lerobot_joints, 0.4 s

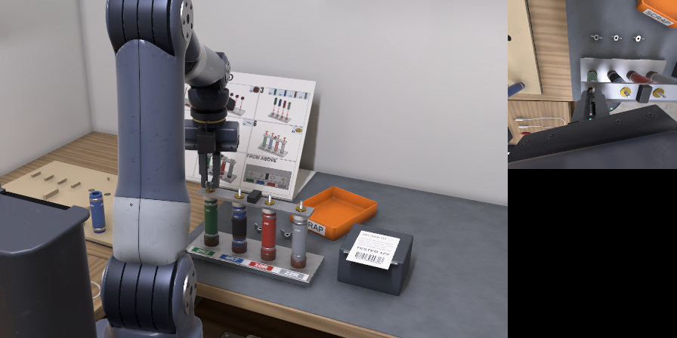R joints -15 16 94 0 70 -4, 425 96 159, 0 0 -100, 32 -95 0, 12. Torso joints 456. Camera -504 -400 652, 84 36 -41, 40 -92 1
{"j1.pos": -14.7, "j2.pos": 16.1, "j3.pos": 94.3, "j4.pos": 0.0, "j5.pos": 69.7, "j6.pos": -3.7, "grip.pos": 11, "t1.pos": 456.2}

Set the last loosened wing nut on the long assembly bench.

{"j1.pos": -14.6, "j2.pos": 15.8, "j3.pos": 93.9, "j4.pos": 0.0, "j5.pos": 70.3, "j6.pos": -3.7, "grip.pos": 0, "t1.pos": 456.2}
